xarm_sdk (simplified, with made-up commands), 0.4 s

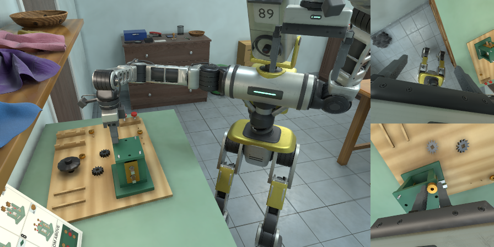R 395 -438 992, -1 0 -100, -80 -60 1, 24. L 392 95 1305, 0 0 -100, 0 -100 0, 110. Base. Camera 969 80 1486, -78 -35 -51, -40 91 0
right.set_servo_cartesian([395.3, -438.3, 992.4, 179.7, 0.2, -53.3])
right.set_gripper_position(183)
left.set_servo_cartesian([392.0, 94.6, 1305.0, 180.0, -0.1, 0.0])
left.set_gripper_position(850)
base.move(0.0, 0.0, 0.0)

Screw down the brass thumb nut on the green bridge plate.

right.set_servo_cartesian([395.2, -439.2, 992.4, 179.7, -0.3, -107.3])
right.set_gripper_position(0)
left.set_servo_cartesian([392.1, 94.5, 1305.0, 180.0, -0.1, 0.0])
base.move(0.0, -0.1, 0.0)
